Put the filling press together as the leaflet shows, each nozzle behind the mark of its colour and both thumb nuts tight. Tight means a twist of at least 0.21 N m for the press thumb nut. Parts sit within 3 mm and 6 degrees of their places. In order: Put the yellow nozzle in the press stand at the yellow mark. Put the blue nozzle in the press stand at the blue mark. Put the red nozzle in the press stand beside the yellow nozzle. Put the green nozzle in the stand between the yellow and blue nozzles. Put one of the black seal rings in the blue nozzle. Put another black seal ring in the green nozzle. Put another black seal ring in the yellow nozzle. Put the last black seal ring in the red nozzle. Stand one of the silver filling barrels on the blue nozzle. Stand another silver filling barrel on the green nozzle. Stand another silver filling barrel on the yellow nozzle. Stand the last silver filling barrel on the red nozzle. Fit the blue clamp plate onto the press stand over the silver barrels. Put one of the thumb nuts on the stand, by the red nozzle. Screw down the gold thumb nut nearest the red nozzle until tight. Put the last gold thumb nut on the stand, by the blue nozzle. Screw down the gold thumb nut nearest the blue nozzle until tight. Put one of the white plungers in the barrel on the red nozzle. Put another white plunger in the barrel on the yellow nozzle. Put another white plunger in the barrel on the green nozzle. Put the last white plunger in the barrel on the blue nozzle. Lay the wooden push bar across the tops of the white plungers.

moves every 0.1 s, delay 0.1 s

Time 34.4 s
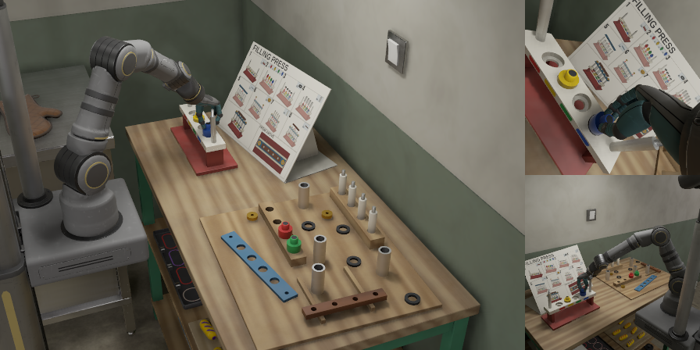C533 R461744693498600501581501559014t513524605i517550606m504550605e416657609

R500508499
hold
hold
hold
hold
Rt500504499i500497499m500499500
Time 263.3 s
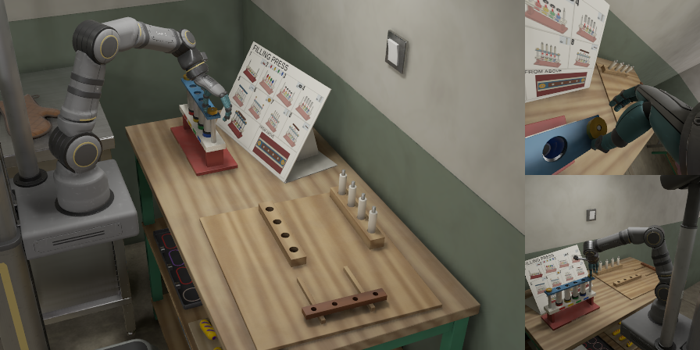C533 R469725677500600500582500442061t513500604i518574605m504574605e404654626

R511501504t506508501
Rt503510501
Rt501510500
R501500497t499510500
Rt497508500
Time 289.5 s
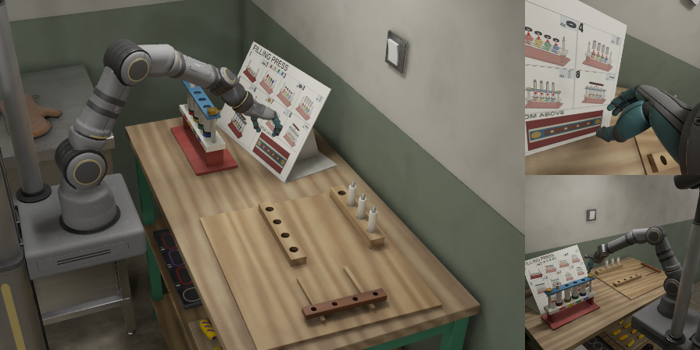C533 R506737667509594533597499476034t513516605i518563606m503562605e426659603

B500455499
B500468500
B500484500
hold
hold
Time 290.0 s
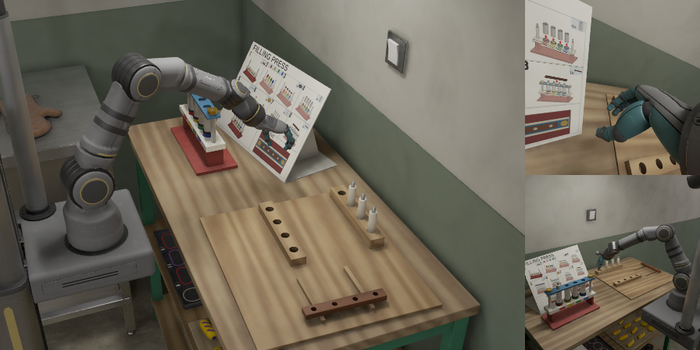C533 R511737654509594533597499476034t513516605i518563606m503562605e432659590

hold
R500499496
hold
hold
R510491491
R522483482499500500500
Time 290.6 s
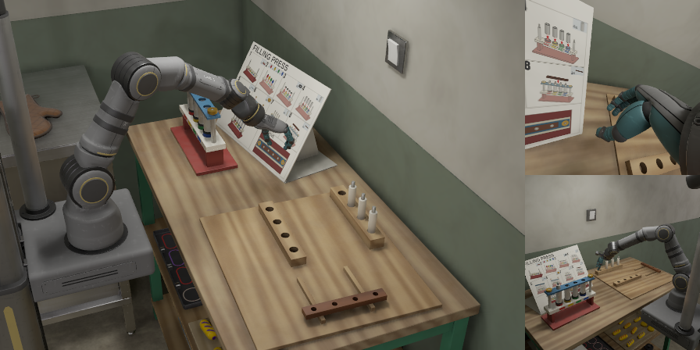C533 R511737654509594532597499476034t513516605i518563606m503562605e432659589

R537484472498500501500
R545491467
R551498463498500501500
R553500462
R553501461498500500500
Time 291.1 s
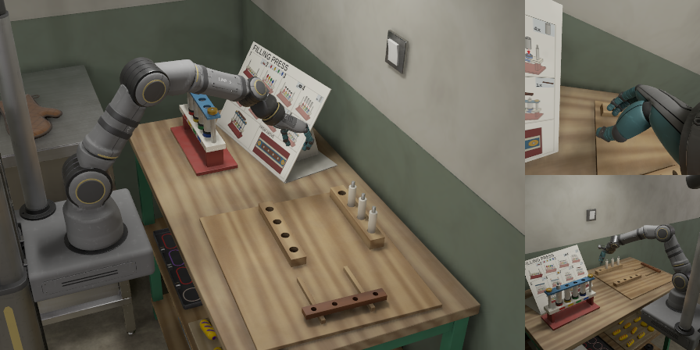C533 R528732643508595530597500476034t513516605i518563606m503562605e440663585

R553502461498500500500
R552504462498500501500
R551508462498500501500
R546517466498500500500
R538525471498500500500
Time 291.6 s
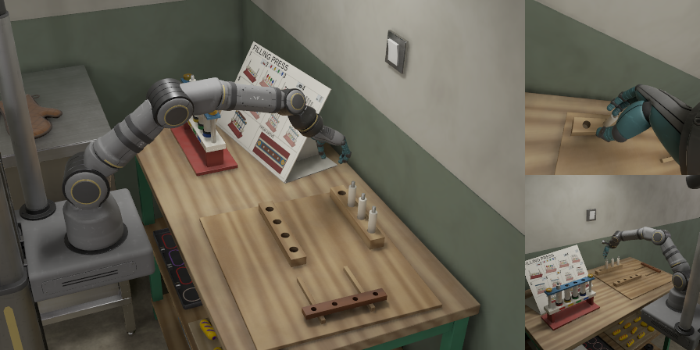C533 R551734627506596527597501476034t513516605i518563606m503562605e454677580

R526531480
R514531488
R506522494
hold
hold
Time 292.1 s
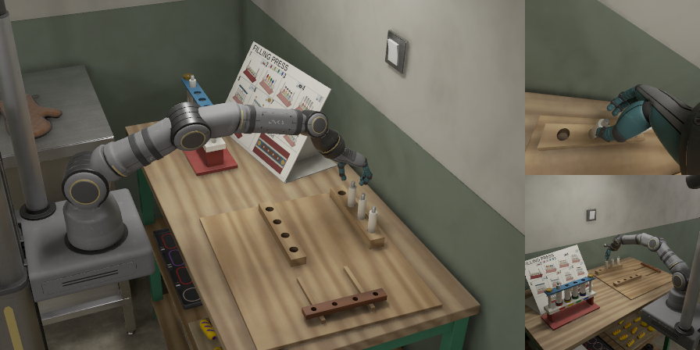C533 R560745620506597525597500476034t513516605i518563606m503562605e460686580

R499501499
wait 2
R499500498
R499501498
R499505497
R498511497
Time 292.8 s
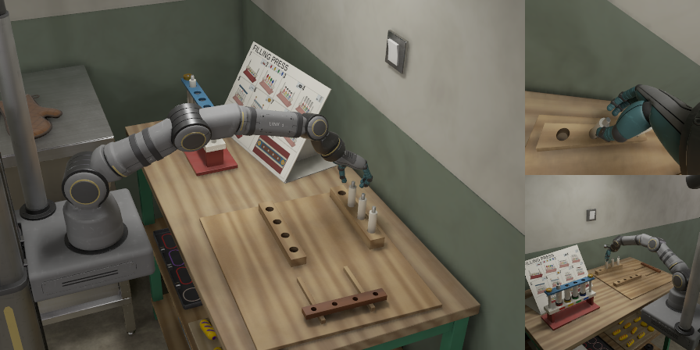C533 R560746620506597525597500476034t513516605i518563606m503562605e460686580

R498515497
R499515498500499500500
R499510498
hold
R499502498
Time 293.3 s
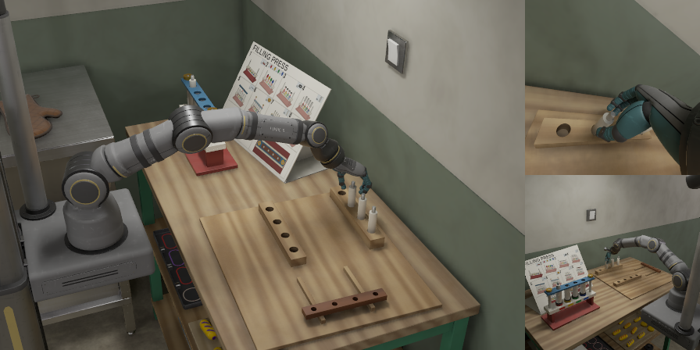C533 R560751620506597525597500477034t513516605i518563606m503562605e460687580

hold
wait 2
Rt500508500i500493500m500495500
hold
Rt500508500i500493500m500495500
Rt500506500i500493500m500495500
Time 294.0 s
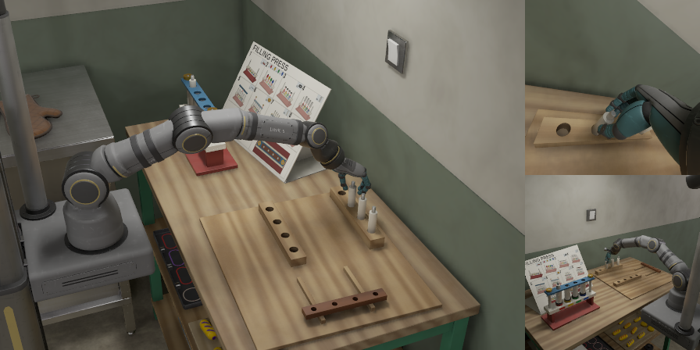C533 R560751620506597525597500477021t513523605i518556606m503558605e460687580

Rt500506500i500493500m500495500
Rt500503500m500495500
Rt500501499i500499499m500495500
Rm500495500
Rt500502499
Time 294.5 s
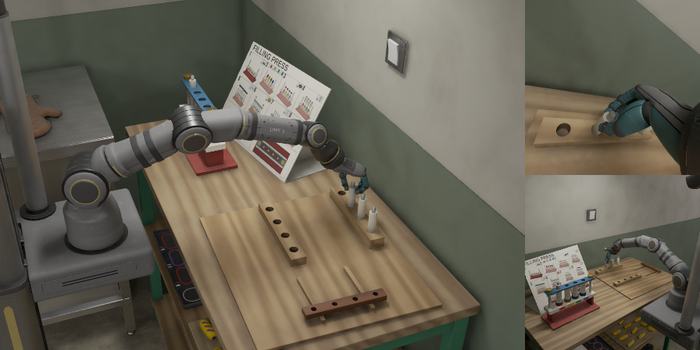C533 R560751620506597525597500477016t513524605i518553606m503551606e460687580

Rt500509498i499493499m500499499
Rt501514497i499491498
Rt501513497m500499498
R499496499m500497499
R499489499t501511497m500497499
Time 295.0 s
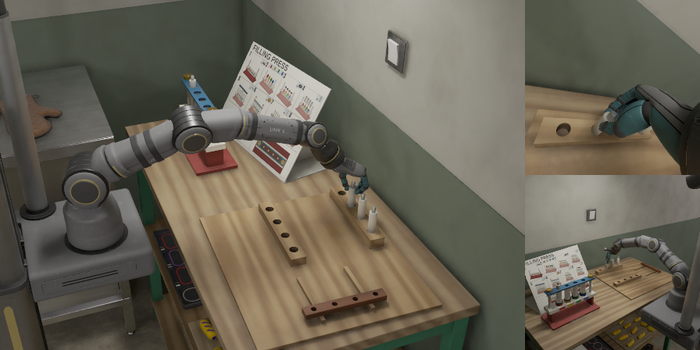C533 R560751620506597525597500477014t512526605i518552606m503551605e460687580

R499479499
R499472498
R496463501500499500500e495491500
R490453505500497500500
R481448514500495500500t501512497i500491498
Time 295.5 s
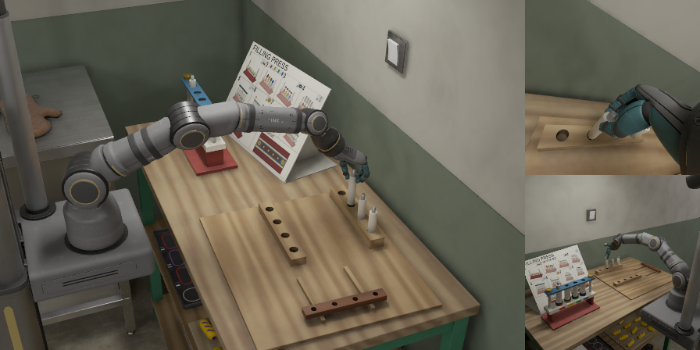C533 R559738621506597525598500478013t512526605i518552606m503551605e458683579

R471449522500493500500
R462458531500491500500i500491497
R455467537500490500500t501513496i499490496m500496498
R451475541500489501500t502514496i499490496
R449481542500489501500
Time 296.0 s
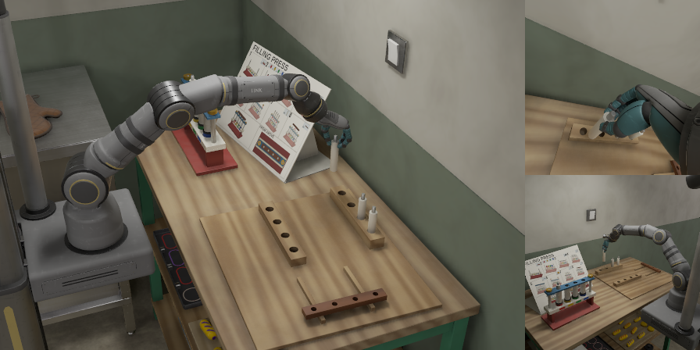C533 R544720635503597526600499490013t512526605i518552606m503551605e448669580

R448485543500489501500
R447487543501490500500m501497499
R447488543501490500500
R447489543500490500500e484490510
R447489544500489501500e487494511
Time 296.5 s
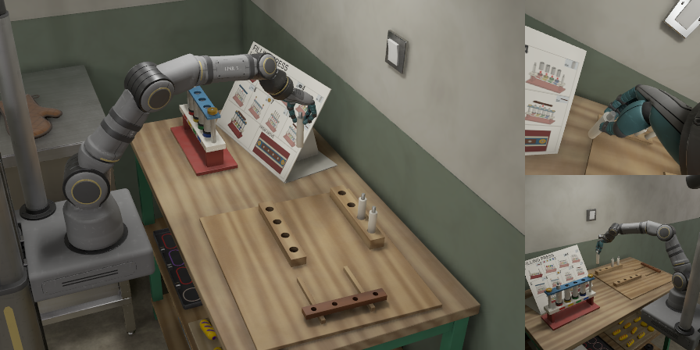C533 R521715654499597526600499506013t512526605i518552606m504551605e438661582

R448489543500489501500
R448488543500489501500
R447488543500490500500
R448488543500490500500
R447488543501489500500
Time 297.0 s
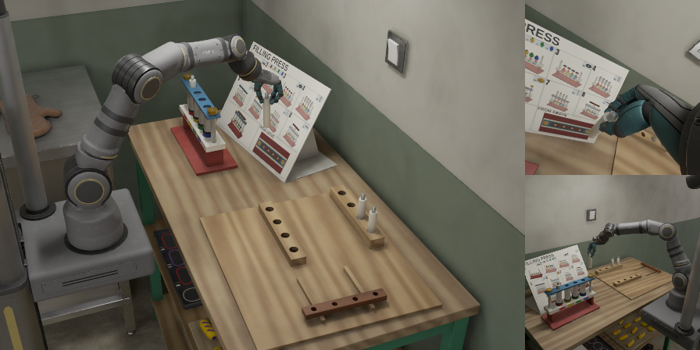C533 R499710673495597525598500521013t512526605i518552606m504551605e432658587

R448488543501489501500
R447488543501489500500
R448488543500490500500
R447488543500490500500
R447488543500490501500
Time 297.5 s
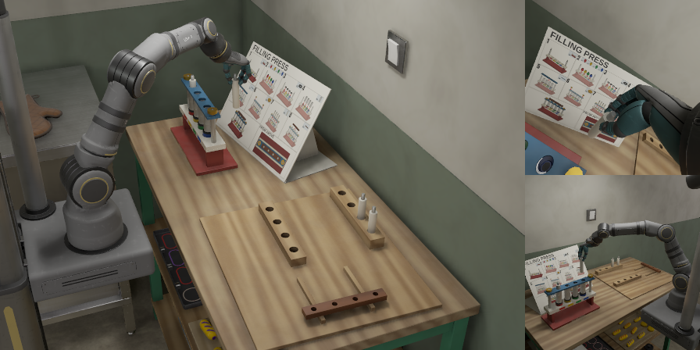C533 R477705693491597524593500536013t512526605i518552606m504551605e428659594

R447488543501489500500
R449490542501489500500
R451492540501490500500
R458500533501492500500
R468511524501494500500e498520528
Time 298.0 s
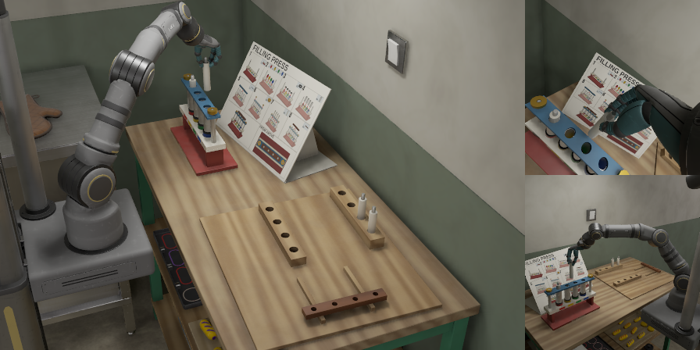C533 R456701711487597523587500549013t512526605i518552606m504551605e426665606

R480516513500496500500e500516519
R490512505
hold
Rt503514496
R500500497501500500500
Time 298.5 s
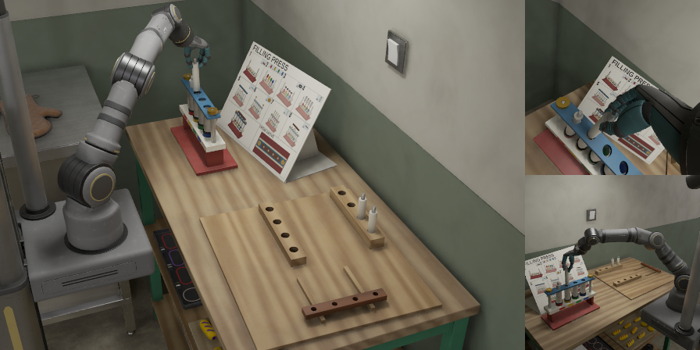C533 R451705716486597522585500552013t512526605i518552606m504551605e426667609

hold
hold
R500502497500500500500
R501503498499500501500
R501505498
R500505498
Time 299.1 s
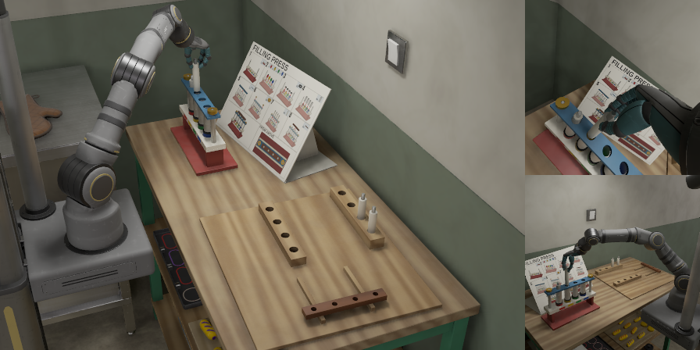C533 R451705716486597522585501552013t513526605i518552606m504551605e426668609

hold
R499503497
R500503497
R500504497
R500505497
